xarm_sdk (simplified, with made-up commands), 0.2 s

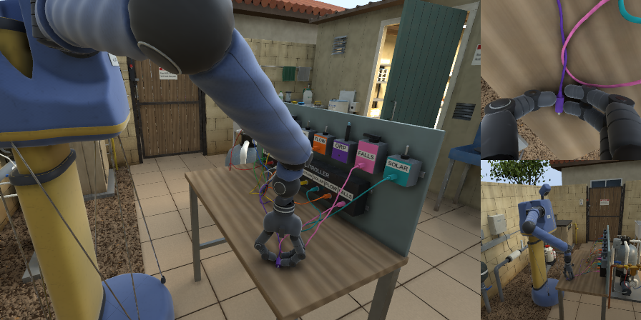R 602 -541 6, 0 0 -100, 86 -50 0, 12, tips 0 -19 159, 15 15 160, -15 15 160. Base. Camera 278 -1074 550, 31 89 -33, 94 -33 2
arm.set_servo_cartesian([602.1, -541.4, 5.5, -180.0, -0.2, 59.8])
arm.set_gripper_position(65)
arm.move_thumb(0.0, -19.2, 158.6)
arm.move_index(15.2, 14.9, 160.2)
arm.move_middle(-15.2, 14.7, 160.2)
base.move(0.0, 0.0, 0.0)

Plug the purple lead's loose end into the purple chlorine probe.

arm.set_servo_cartesian([602.0, -541.1, 3.0, -179.9, -0.2, 59.5])
arm.set_gripper_position(29)
arm.move_thumb(0.0, -17.7, 158.6)
arm.move_index(15.2, 9.9, 160.2)
arm.move_middle(-15.2, 12.8, 160.2)
base.move(0.2, 0.0, 0.0)
